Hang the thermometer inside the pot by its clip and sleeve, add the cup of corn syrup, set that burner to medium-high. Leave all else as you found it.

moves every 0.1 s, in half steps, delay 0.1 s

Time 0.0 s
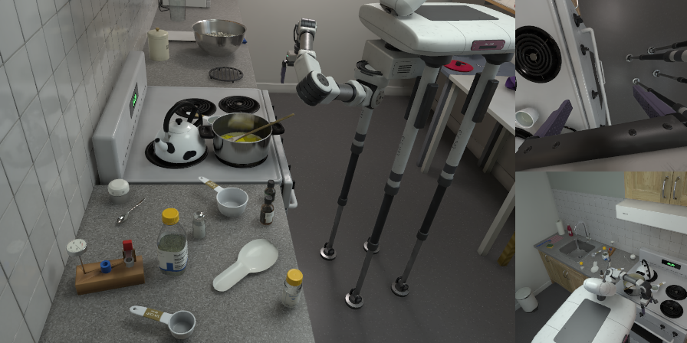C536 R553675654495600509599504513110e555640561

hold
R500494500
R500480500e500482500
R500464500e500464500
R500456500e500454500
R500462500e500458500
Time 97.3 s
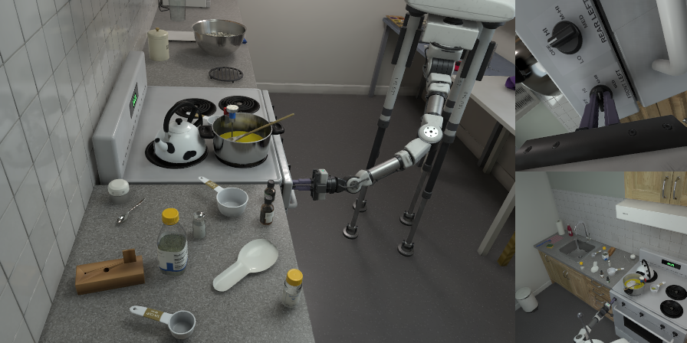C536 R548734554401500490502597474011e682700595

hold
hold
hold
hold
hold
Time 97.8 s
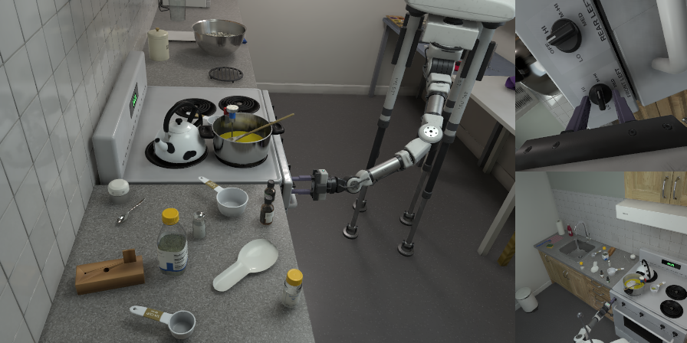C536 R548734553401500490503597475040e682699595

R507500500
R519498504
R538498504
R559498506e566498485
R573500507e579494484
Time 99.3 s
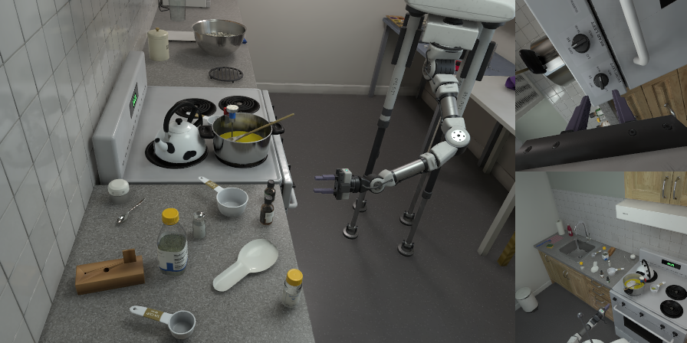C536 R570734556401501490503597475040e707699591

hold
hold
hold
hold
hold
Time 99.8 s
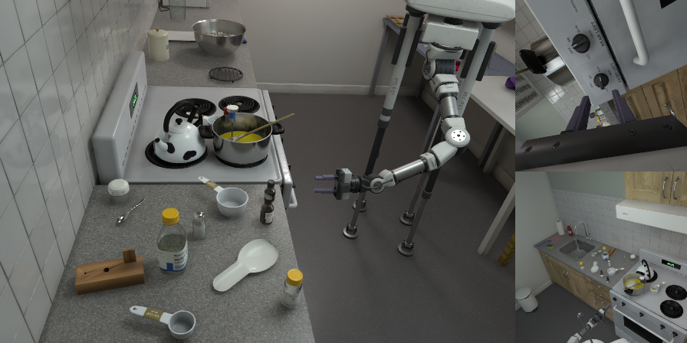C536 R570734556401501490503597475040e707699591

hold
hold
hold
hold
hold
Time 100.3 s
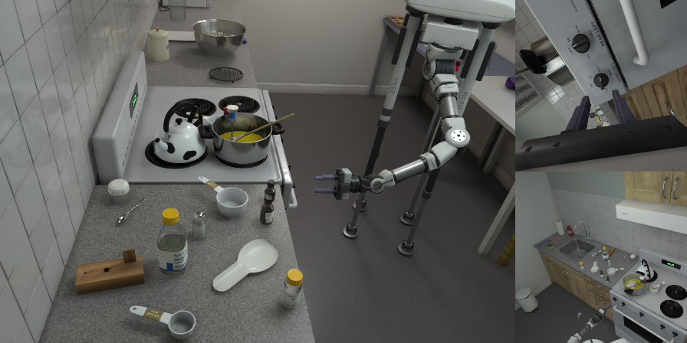C536 R570734556401501490503597475040e707699591

hold
hold
hold
hold
hold
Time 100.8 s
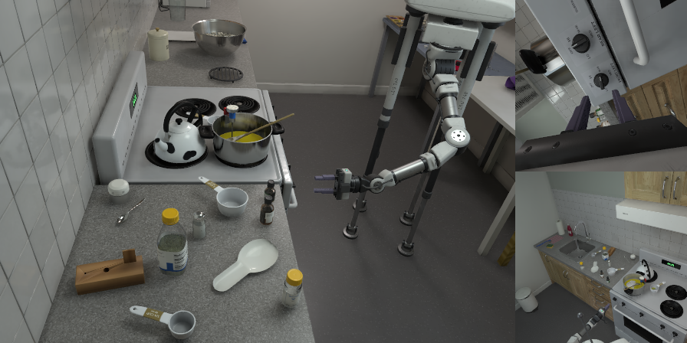C536 R570734556401501490503597475040e707699591

done
